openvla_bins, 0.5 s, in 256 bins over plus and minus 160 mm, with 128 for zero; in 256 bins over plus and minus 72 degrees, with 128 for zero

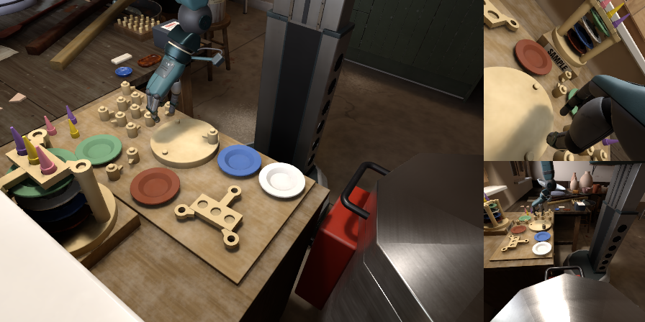R -193 -119 799, -15 64 75, -61 53 -58, 19, tips 15 23 124, 15 71 126, 6 43 74. Camera 1294, 5 -72 -70

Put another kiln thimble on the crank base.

59 113 140 111 164 148 52 128 128 128 128 128 128 128 128 128
